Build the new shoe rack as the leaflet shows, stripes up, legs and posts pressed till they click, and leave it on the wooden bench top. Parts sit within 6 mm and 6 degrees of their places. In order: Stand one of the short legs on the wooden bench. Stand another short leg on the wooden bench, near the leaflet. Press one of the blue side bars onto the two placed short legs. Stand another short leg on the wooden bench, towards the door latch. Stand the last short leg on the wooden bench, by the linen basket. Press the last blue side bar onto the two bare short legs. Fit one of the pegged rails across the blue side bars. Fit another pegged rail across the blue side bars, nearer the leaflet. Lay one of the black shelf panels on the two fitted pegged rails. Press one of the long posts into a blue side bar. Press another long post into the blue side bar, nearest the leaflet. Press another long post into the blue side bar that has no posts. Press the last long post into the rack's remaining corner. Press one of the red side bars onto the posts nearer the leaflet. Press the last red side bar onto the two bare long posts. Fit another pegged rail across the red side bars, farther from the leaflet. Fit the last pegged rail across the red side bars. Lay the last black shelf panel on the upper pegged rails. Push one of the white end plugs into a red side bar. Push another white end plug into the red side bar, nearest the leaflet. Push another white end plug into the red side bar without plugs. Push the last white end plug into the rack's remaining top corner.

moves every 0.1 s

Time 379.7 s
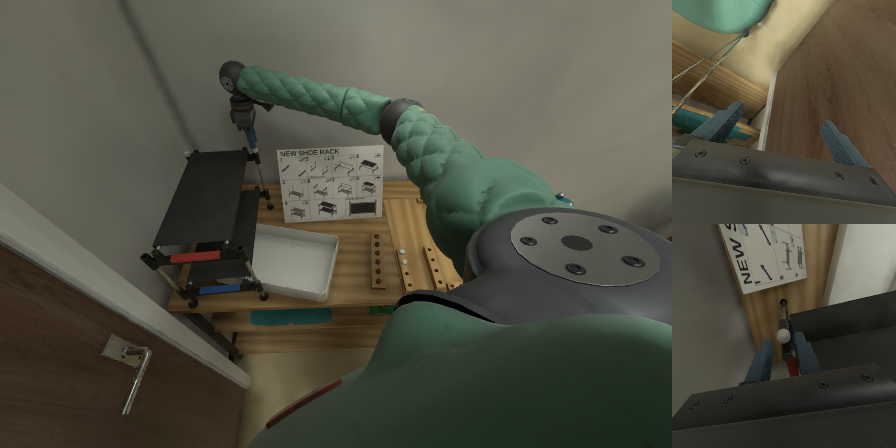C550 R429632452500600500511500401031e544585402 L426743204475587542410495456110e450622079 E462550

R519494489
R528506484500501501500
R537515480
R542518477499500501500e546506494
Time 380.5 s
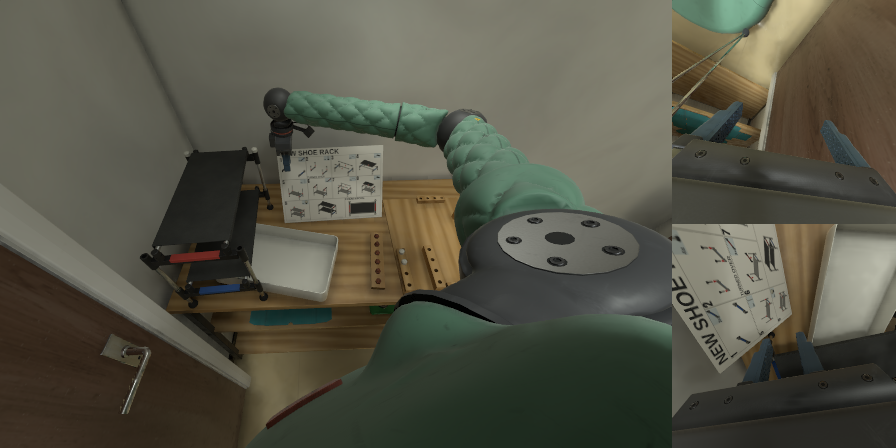C550 R461645434497600501509501400034e580589396 L426743205475587542410495456110e449622079 E462550

R543520475499501501500
R543520475
R544520474499500501500e544493484
R542519474500500501500e541490484
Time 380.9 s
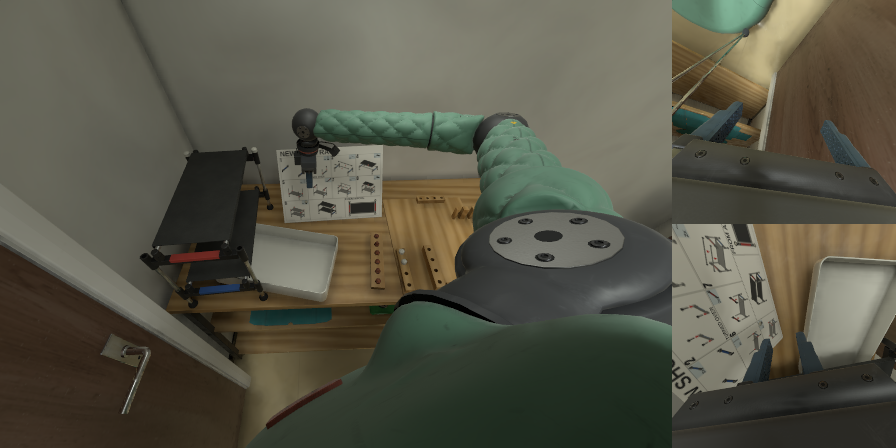C550 R480655423495600500509500400034e600587389 L425743205475587542410495456110e448622079 E462550

R543519475500501501500
R543519474499501501500
R543519474499501501500
R543519475
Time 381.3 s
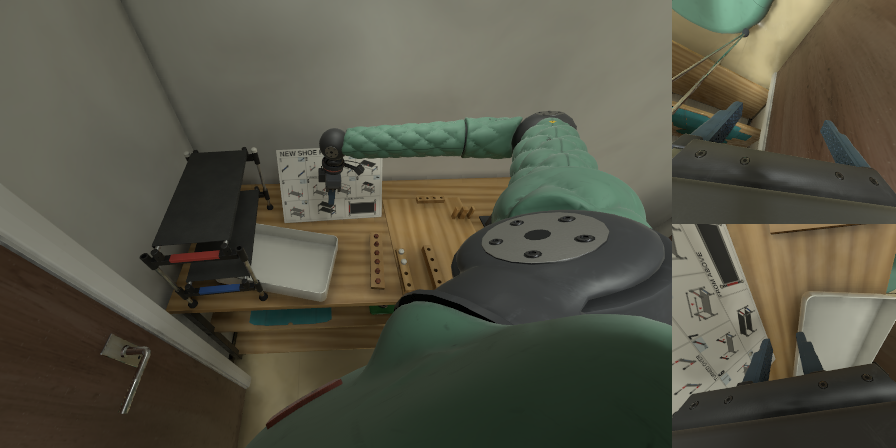C550 R499664413494600500507500400034e618582381 L425743205475587542410495456110e448622080 E462550

R545520475500500501500
R544520474500500502500
R543519474
R544519474500501501500
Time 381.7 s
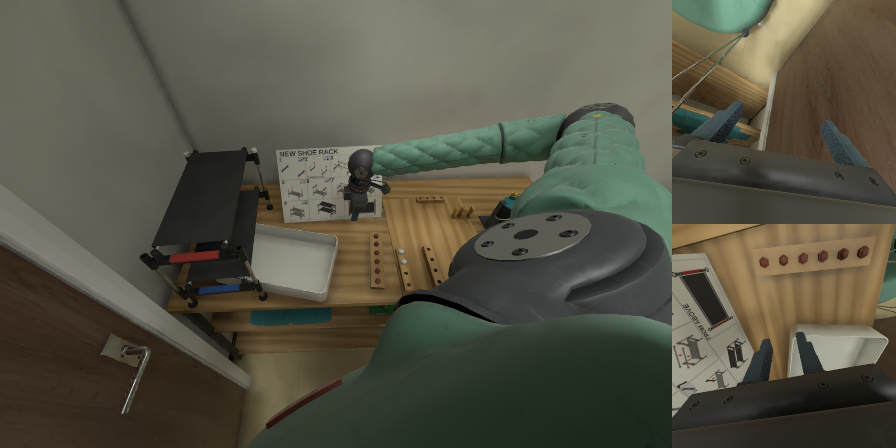C550 R518673402492600500507500400034e633574371 L425743205475587542410495456110e447622080 E462550

R543519475500501501500
R542519475
R542519475499501501500
R543519475
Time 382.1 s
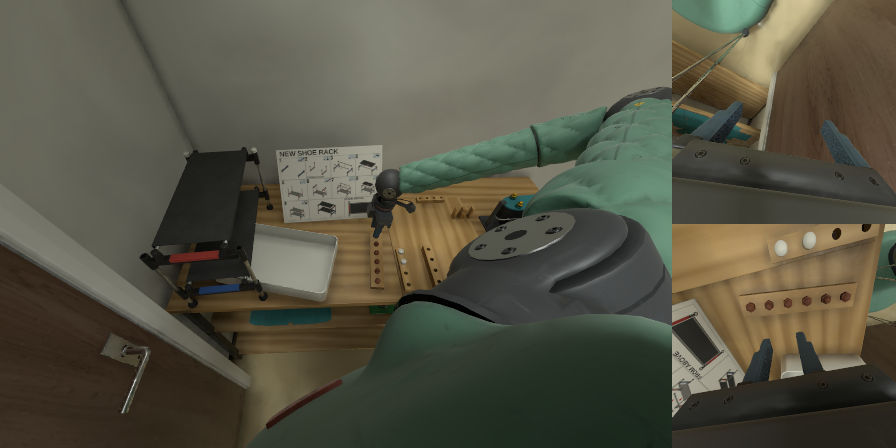C550 R537683391490600499505500400034e644563363 L425743205475587542410495456110e447623080 E462550

R543519475500500501500
R543519475500500501500
R542519475500501501500
R538517478500501501500
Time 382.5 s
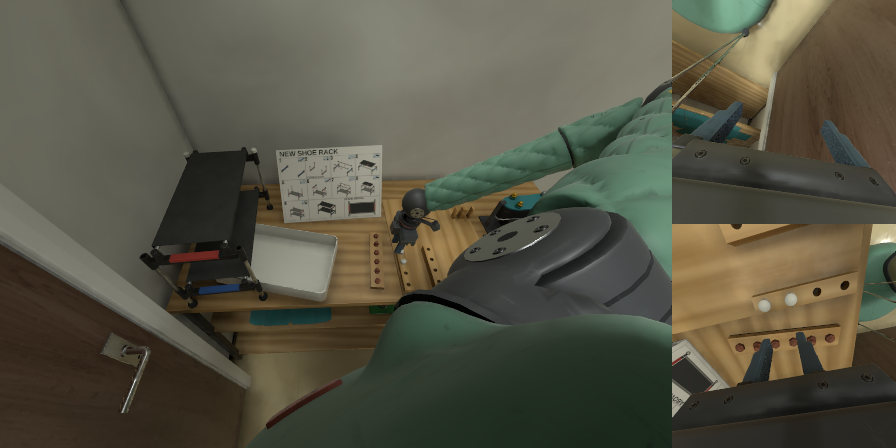C550 R555692381488599499505500400034e650553357 L425743205475587542410495456110e447623080 E462550

R529512483
R519507489
R509503494500500500500
hold
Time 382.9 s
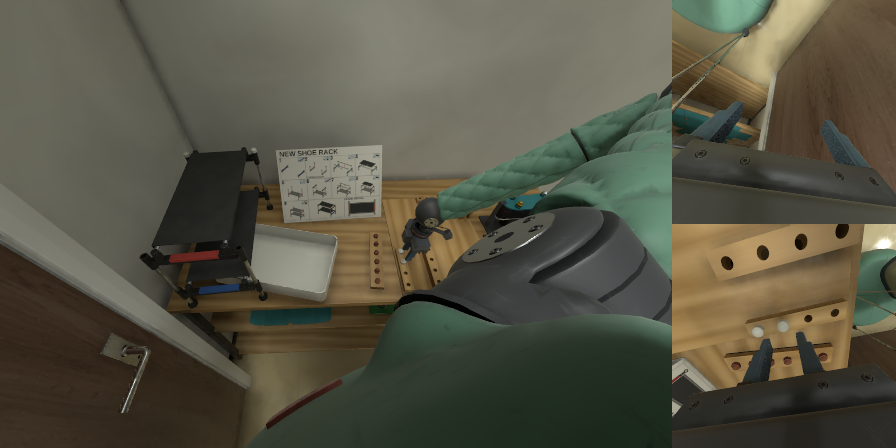C550 R563695377488599499504500400034e651548355 L425743205475587542410495456110e447623080 E462550

hold
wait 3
R499499500
R498499500
hold
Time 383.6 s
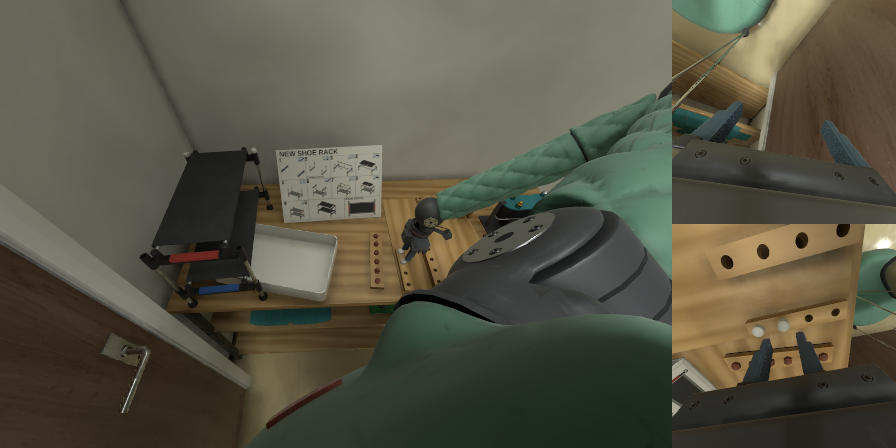C550 R562695377488599499504500400034e651549355 L425743205475587542410495456110e447623080 E462550

hold
hold
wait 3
R500507499
R500515499
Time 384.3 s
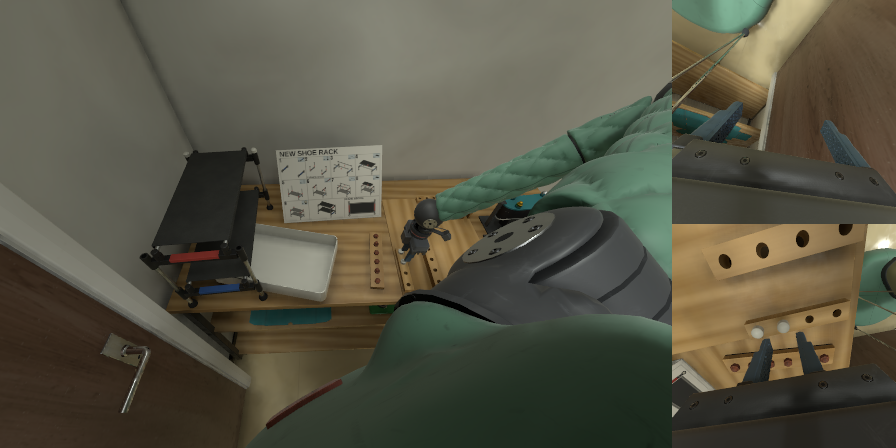C550 R562698378488599499504500400034e651550355 L425743205475587542410495456110e447623080 E462550

R500520499
R500520499
R499518499
R499513499
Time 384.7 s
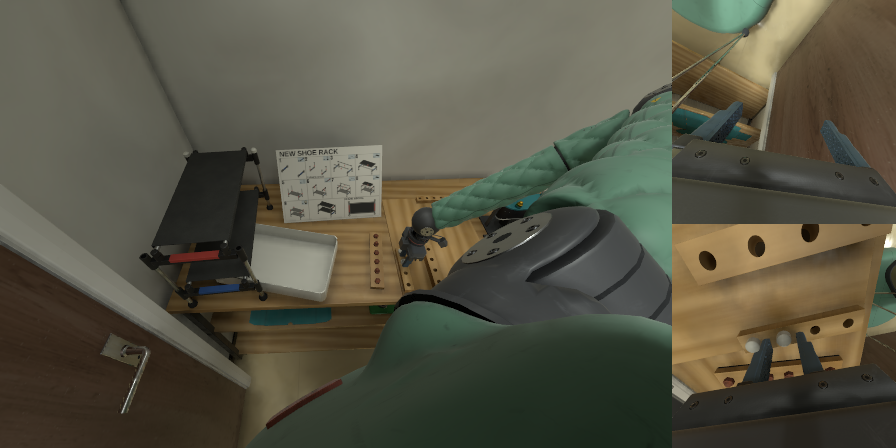C550 R562706377488599499504500400034e649556357 L425743205475587542410495456110e447623080 E462550

R500506499
R500500498
hold
hold
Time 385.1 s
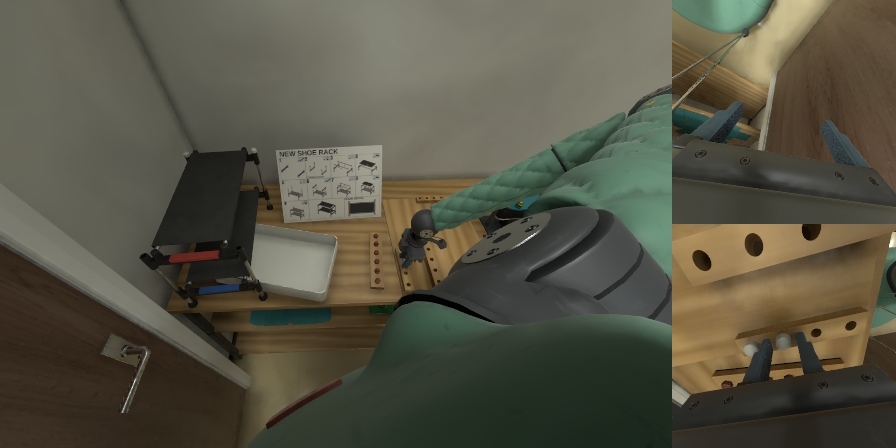C550 R562707377488599499504500400034e648558358 L425743205475587542410495456110e447623080 E462550

R500499499500500500466
hold
hold
hold
hold
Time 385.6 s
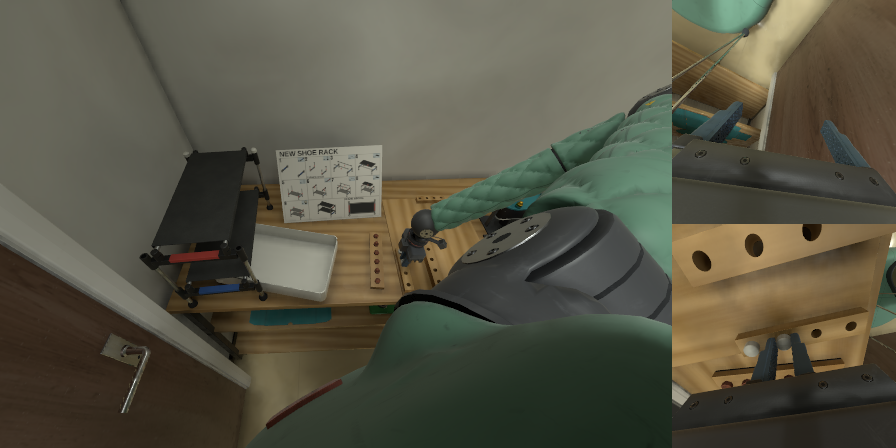C550 R562708377488599499504500400019e648558358 L425743205475587542410495456110e447623080 E462550

hold
hold
hold
R499488499
R499476499
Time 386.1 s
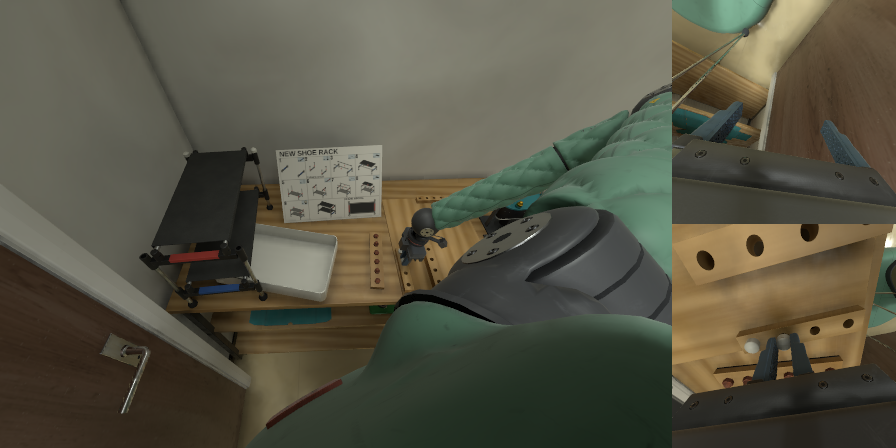C550 R562704377488599499504500400018e649557357 L425743205475587542410495456110e447623080 E462550

R500469499
R498468499
R491471498500499500500e506487493
R481476495500498500500e503499496
